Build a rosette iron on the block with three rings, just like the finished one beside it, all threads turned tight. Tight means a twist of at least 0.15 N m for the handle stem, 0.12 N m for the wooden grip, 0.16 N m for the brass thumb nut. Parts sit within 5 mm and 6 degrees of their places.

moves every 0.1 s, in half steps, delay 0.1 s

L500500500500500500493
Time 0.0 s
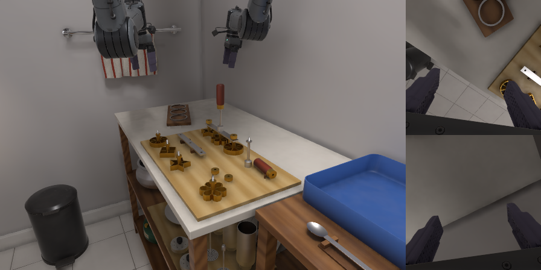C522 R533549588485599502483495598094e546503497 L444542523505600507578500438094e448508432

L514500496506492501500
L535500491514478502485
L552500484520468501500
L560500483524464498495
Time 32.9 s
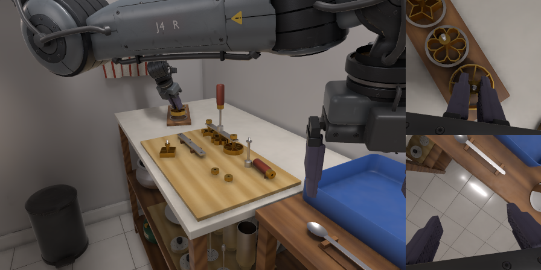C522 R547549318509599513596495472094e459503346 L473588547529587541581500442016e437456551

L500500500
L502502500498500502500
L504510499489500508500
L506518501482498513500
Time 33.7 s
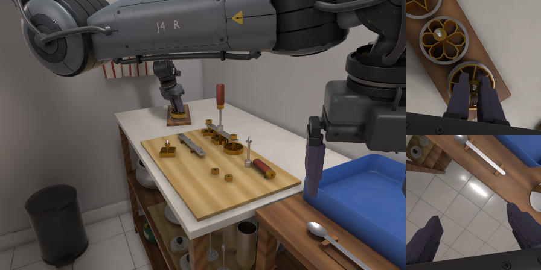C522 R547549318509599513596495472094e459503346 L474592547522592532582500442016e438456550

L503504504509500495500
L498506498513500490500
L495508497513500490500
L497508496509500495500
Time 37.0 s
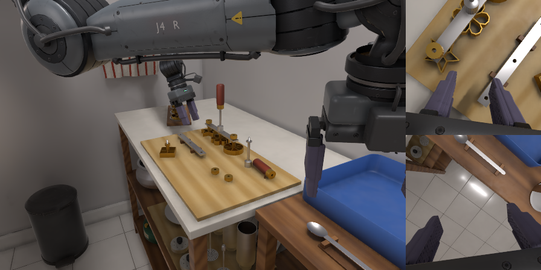C522 R547549318509599513596495472094e459503346 L490587485530592474432501427048e454460544

L494500434482548489500
L493500453487534492500
L496498470491522493500
L498498484495512497500
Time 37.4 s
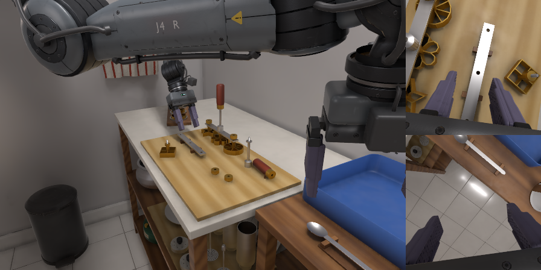C522 R547549318509599513596495472094e459503346 L488587473525586456413500451048e457462542

L499500496
hold
hold
L501522496
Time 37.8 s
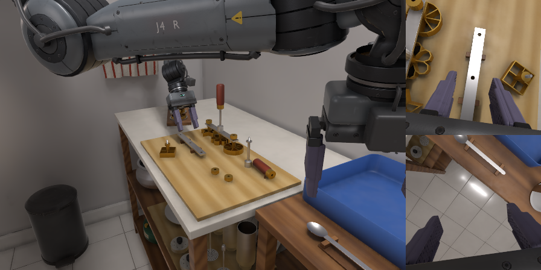C522 R547549318509599513596495472094e459503346 L488586471523585453410500455048e457463541

L502544490
L504548483498498500500
L502544488
L503534493
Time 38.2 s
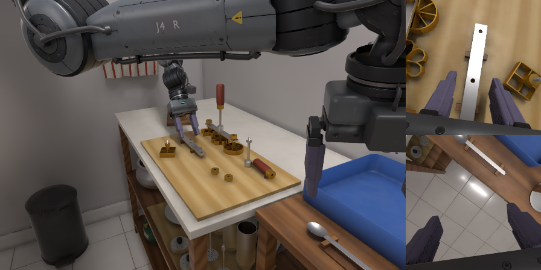C522 R547549318509599513596495472094e459503346 L489594469524585452411500455048e459468537

L503524493500500500460
L501512496500500500460
L502506500502500500460
L502502502502500498460
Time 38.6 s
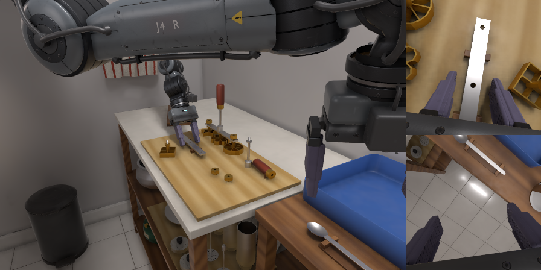C522 R547549318509599513596495472094e459503346 L489600467524585452411499455045e460473533

L500500500500500498470
hold
hold
hold
hold
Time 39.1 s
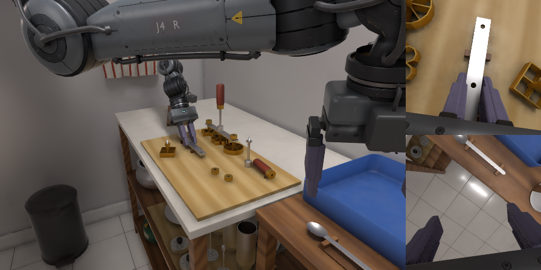C522 R547549318509599513596495472094e459503346 L489600468524585453411500455022e460473533

L500472500
L498444502500498502500
L496430513501492506500
L485430524502482512500
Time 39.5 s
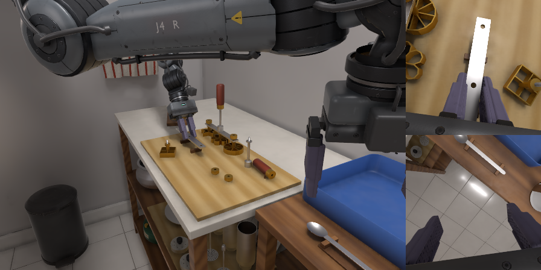C522 R547549318509599513596495472094e459503346 L489590469524585454412499452022e458466539

L468442545505466521500
L453458566508448529500e464448540
L449474578511438531500
L450484582511434531500
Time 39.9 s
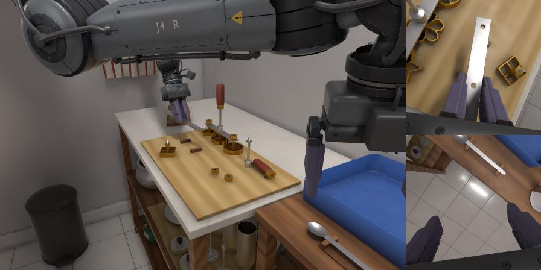C522 R547549318509599513596495472094e459503346 L481580480521591465432489428022e452457546

L454488584512432528500
L458490585514430524500
L464490586515428520500
L469490588517428518500
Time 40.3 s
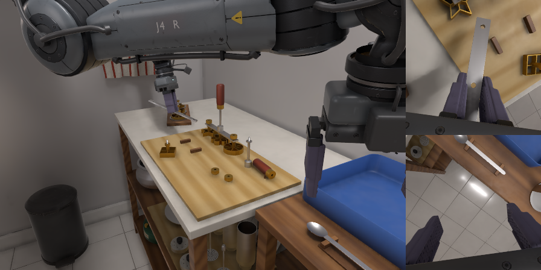C522 R547549318509599513596495472094e459502346 L471578499515598485481488403022e443449552

L475490589518428513500
L479490590520428509500
L485492591521428505500
L490492593522428501500
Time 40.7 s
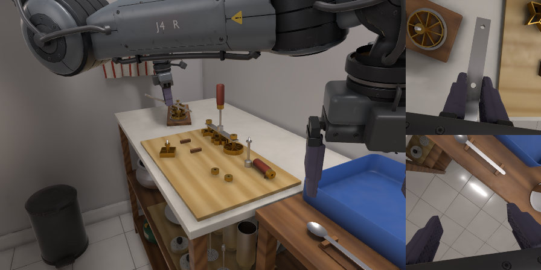C522 R547549318509599513596495472094e459502346 L466576519509599506536502407022e438444554

L496492592522428497500
L500492593523428494500
L504494594525428490500
L510494594526430486500
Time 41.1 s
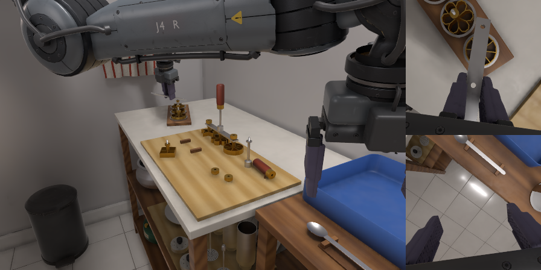C522 R547549318509599513596495472094e459502346 L465574540503596527580514441022e436443555

L514494595528432484500e519508495
L518496594528434482500
L520504582525444480500
L514516567521454481500
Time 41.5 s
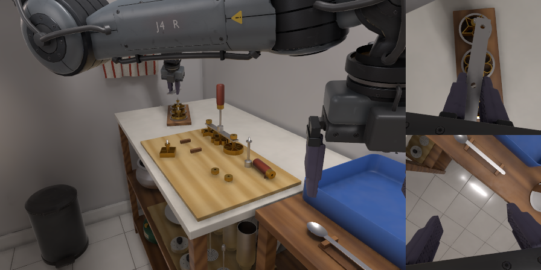C522 R547549318509599513596495472094e459502346 L469574561497589546599508491022e440445554

L510534541514472488500
L505548518507488495500
L503542504
L500528500
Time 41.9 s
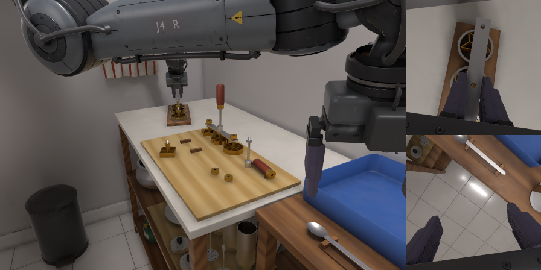C522 R547549318509599513596495472094e459502346 L471582568494585553600501510022e445453550

L500512500500500498500
hold
hold
hold
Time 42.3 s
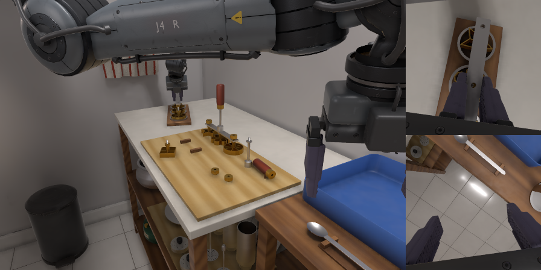C522 R547549318509599513596495472094e459502346 L471584568495585553600500510022e446455549

L500506502
L500514502
L500516500
L500514500
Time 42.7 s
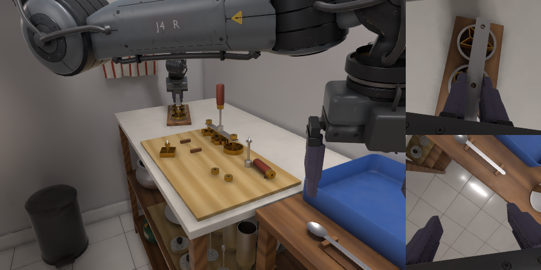C522 R547549318509599513596495472094e459502346 L471587569495585553600500510022e447457548

L500512502500502500500
L500510500
L500506500
hold
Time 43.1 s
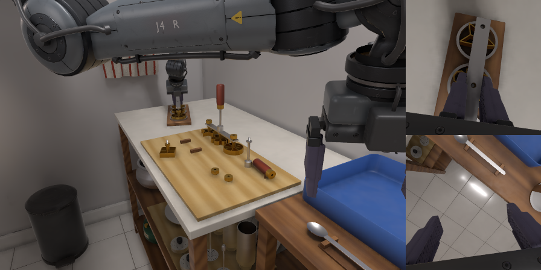C522 R547549318509599513596495472094e459502346 L471589569495585553600500509022e447459547

hold
hold
L500506500
L500512500
L500512500
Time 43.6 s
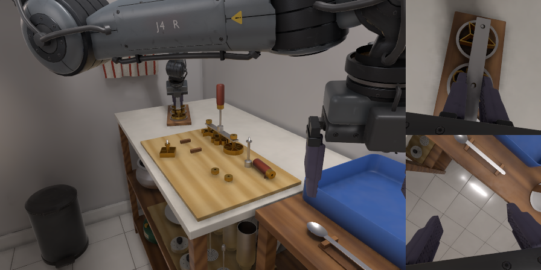C522 R547549318509599513596495472094e459502346 L471590569495585553600500509022e447459547

L500508500500500500524
hold
L500500500
hold
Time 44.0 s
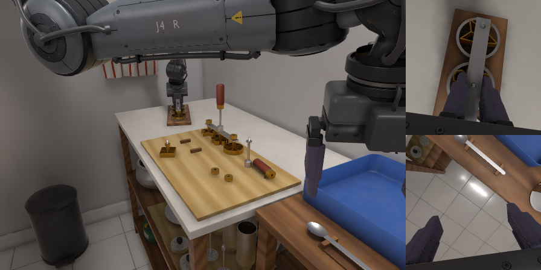C522 R547549318509599513596495472094e459502346 L471592569495585553600500509022e448461546

hold
hold
hold
hold
L504464485498500500500e498472514
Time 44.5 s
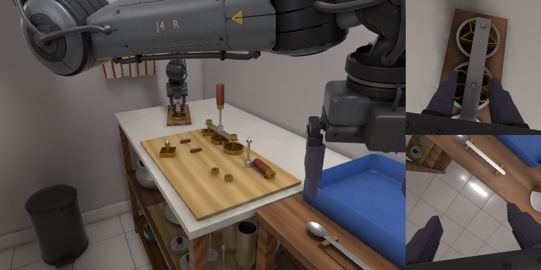C522 R547549318509599513596495472094e459502346 L470592569495585553600500509046e448461546

L510434462495502497500
L522446430490506489500
L529474399484510486500
L536490379479512483500
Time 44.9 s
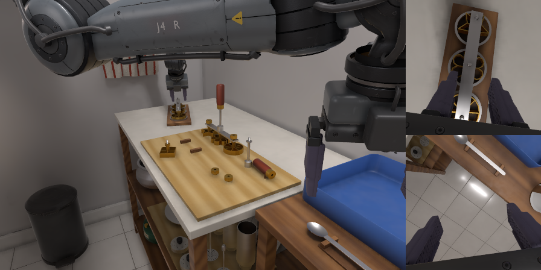C522 R547549318509599513596495472094e459503346 L475581554503589546600494505046e445453550

L538494379479512481500
L535496382481514481500
L537498381481514481500e513508494
L539496381481512481500
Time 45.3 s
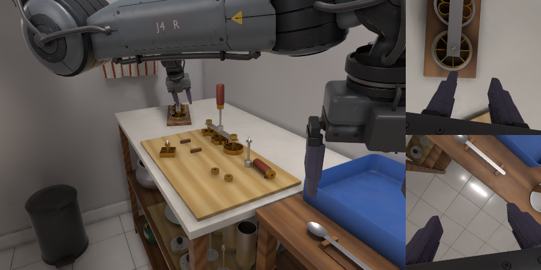C522 R547549318509599513596495472094e459503346 L483581527520593531598480497046e446454550

L540494379483512480500
L535496382483514482500
L535498382483512484500
L535498382486512490500e536536468
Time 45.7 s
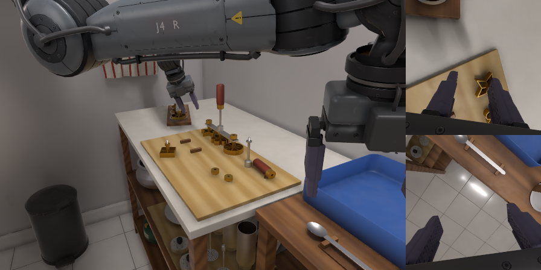C522 R547549318509599513596495472094e459503346 L490580504534592518594467492046e449458547

L535500382489512494500e545538461
L535504382490510498500e546542455
L531508384490508501500e543546449
L529508384493508507500e544548441
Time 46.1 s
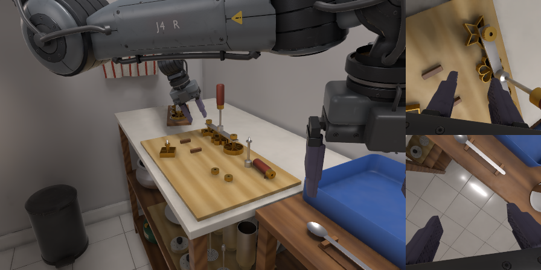C522 R547549318509599513596495472094e459502346 L497580477538592508592463487046e458467539

L527510385494510511500e544552431
L529512384494508517500e544554419
L525514387497508521500e544552404
L525516387500508524500e546546388
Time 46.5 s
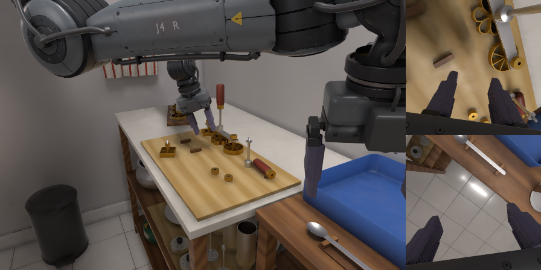C522 R547549318509599513596495472094e459503346 L504583448527596501595474482046e470481517

L524518389500508528500e546538378
L519516400500506528500e542526378
L516514417500506526500
L511510440501504520500
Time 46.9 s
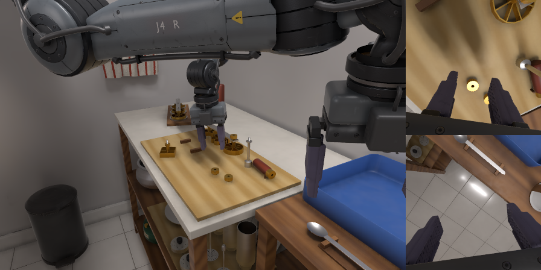C522 R547549318509599513596495472094e459503346 L509587426506600500597494477046e479487491

L507506463500502514500
L502504484
L501502496
hold
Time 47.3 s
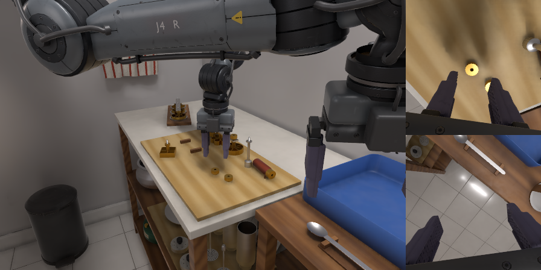C522 R547549318509599513596495472094e459503346 L509588421500600500597500476046e481487483

hold
L499522504
L497544505
L494550503
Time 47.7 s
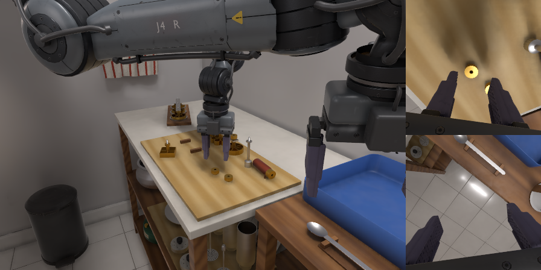C522 R547549318509599513596495472094e459503346 L509591421500600500597500476046e480488483

L498546500
L500536500
L500524500500500500460
L500514500500500500460
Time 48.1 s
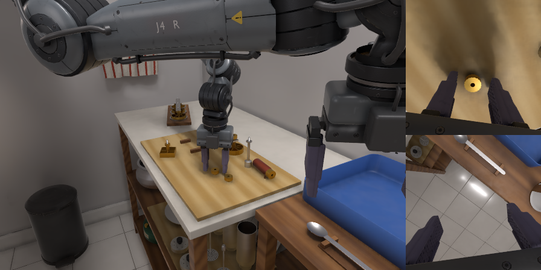C522 R547549318509599513596495472094e459503346 L509601421500600500597500476046e478490477

L500506500500500500460
hold
L500500500
L500500500500500500468
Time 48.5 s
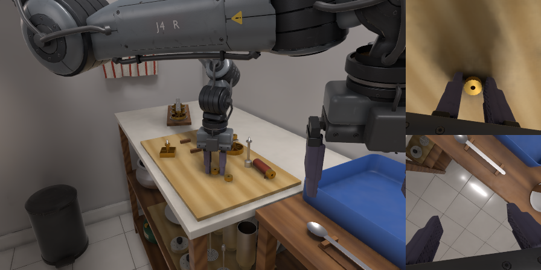C522 R547549318509599513596495472094e459503346 L509602421500600500597500476025e478490477

hold
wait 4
L500478500500480500500
L499454506500456498500
L495446533499440490500
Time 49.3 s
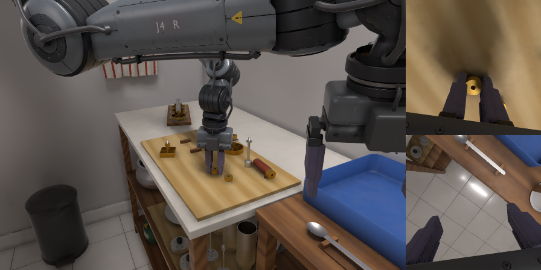C522 R547549318509599513596495472094e459503346 L509600421500600500598500482022e478490478

L491450562497430482500
L485466591494432475500
L482480610491440467500e432484642
L476486621489444467500e430466640
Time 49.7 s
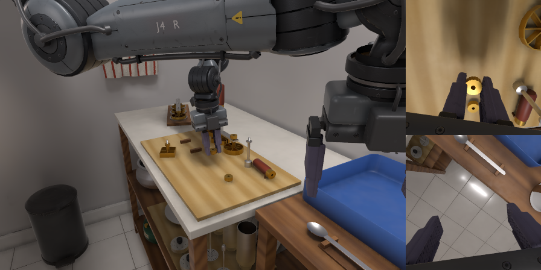C522 R547549318509599513596495472094e459503346 L507589433513599500594488531022e468492500

L476488621486446472500e430456624
L475488619483446478500e431452605
L475488617481448481500e435448591
L475488617480448485500e437446578
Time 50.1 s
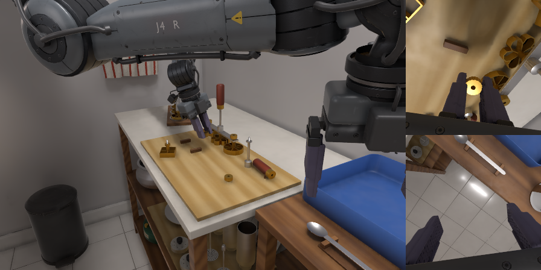C522 R547549318509599513596495472094e459503346 L502586460533594500569476568022e453483527

L473488619478448489500e439444566
L473488619479450493500e446440557
L473488617477450497500
L473490617478450503500
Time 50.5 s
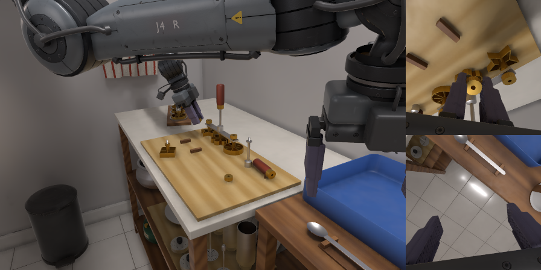C522 R547549318509599513596495472094e459502346 L496583487541591500534484593022e440471543

L471490618479448507500
L469492618479448511500
L467492618480448515500
L467490618480448515500
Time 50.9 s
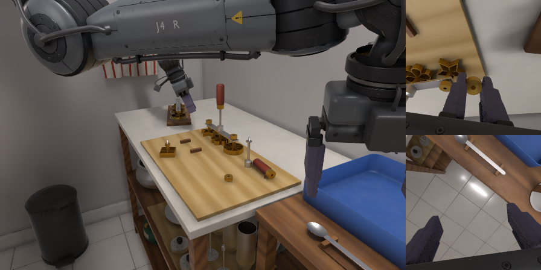C522 R547549318509599513596495472094e459502346 L489581516535594501491503600022e431454552

L467490618482448517500
L467490618484446517500
L467490618486444516500
L465490617489446518500
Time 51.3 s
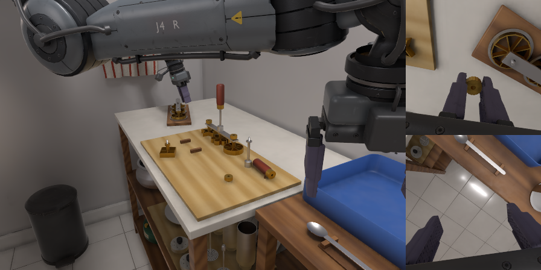C522 R547549318509599513596495472094e459502346 L482579543523597500451512586022e429445555

L467490618491446518500
L467490618492444517500
L469488616494444517500
L468490612496446517500
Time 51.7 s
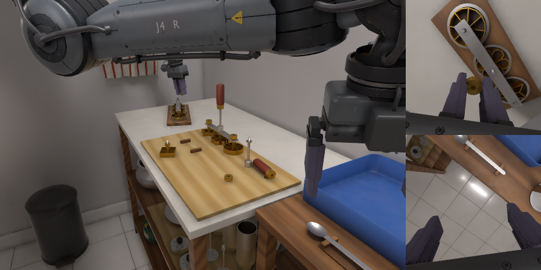C522 R547549318509599513596495472094e459502346 L475577566512599500421509561022e429443556

L471496603498452514500
L479516574500466510500e526542486
L488534544501480506500
L497538519503490504500
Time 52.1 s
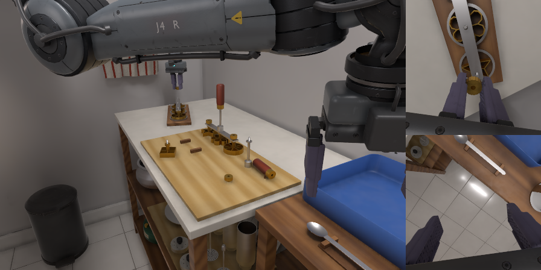C522 R547549318509599513596495472094e459502346 L469578589501600499404501528022e435452553

L499530504
L500514500
hold
hold
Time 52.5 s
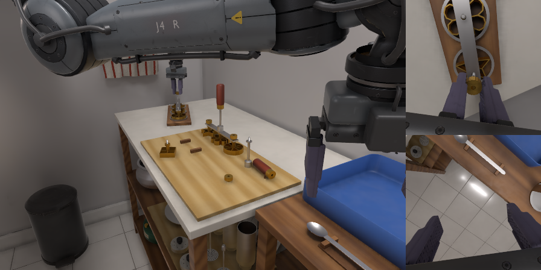C522 R547549318509599513596495472094e459502346 L469583590500600501403499525022e436457551

hold
hold
L500508500500500498500
L498516498
L497518496
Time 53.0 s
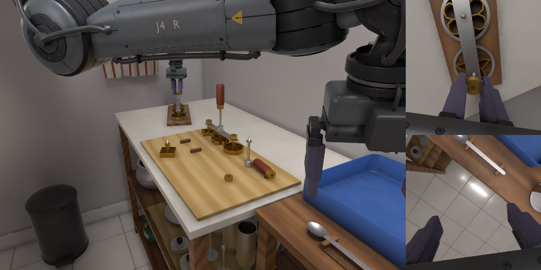C522 R547549318509599513596495472094e459502346 L469585590500600500403500525022e437458550

L500516498
L500512502
L500510502
L500508500
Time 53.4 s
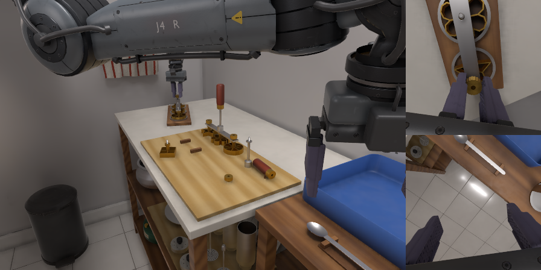C522 R547549318509599513596495472094e459502346 L468587590500600500403500525022e438461549

hold
hold
hold
L500502500
L500504500
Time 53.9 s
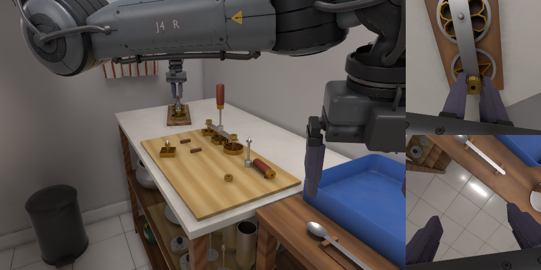C522 R547549318509599513596495472094e459502346 L468588590500600500403500525022e438462548

L500506500
L500506500500508500500
L500506500500544500500
L500506500500582500500
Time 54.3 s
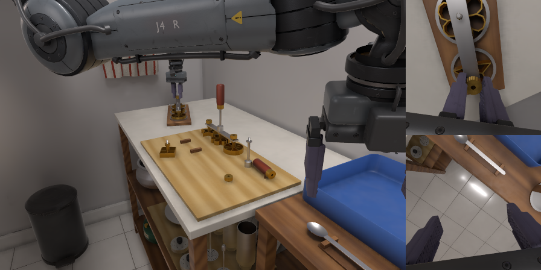C522 R547549318509599513596495472094e459502346 L468588590500600500405500532022e439462548

L500506500500600500500
L500506500500604500500
L500506498502604500500
L500506498502604500500
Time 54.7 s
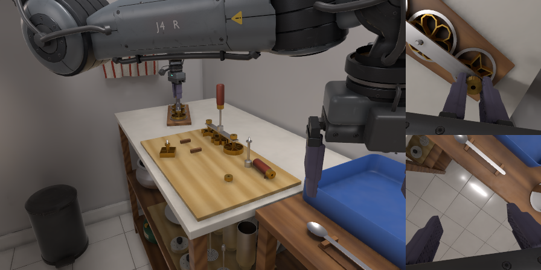C522 R547549318509599513596495472094e459502346 L468588590500600500461500592022e440460548

L500506498500604500500
L500506498500604500500e516494500
L500506498502604500500
L502506498502604500500
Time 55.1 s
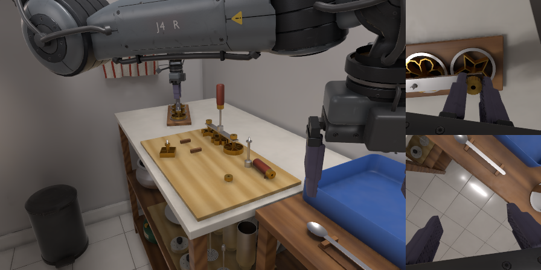C522 R547549318509599513596495472094e459503346 L468588590500600500528500596022e442459549

L502506498500604500500
L500506498500604500500
L500506498502604500500
L500506498502604500500
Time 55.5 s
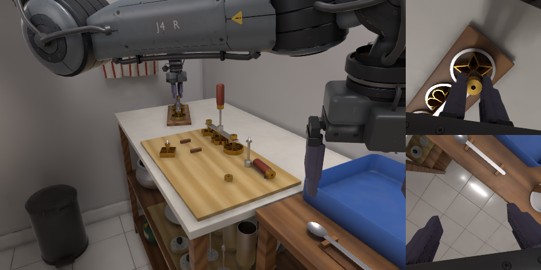C522 R547549318509599513596495472094e459503346 L469588590500600500588500548022e444458549

L500506498500604500500
L500506498500598500500
L500506498500562500500
hold
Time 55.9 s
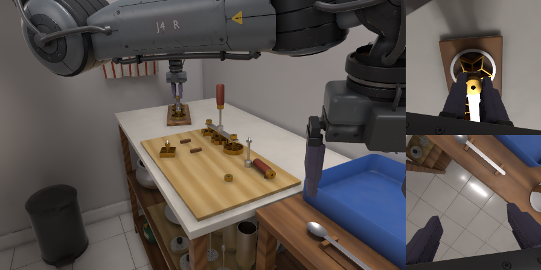C522 R547549318509599513596495472094e459503346 L469588590500600500597500478022e447457548

hold
hold
L500506498500502500510
L500506498500502500509
hold
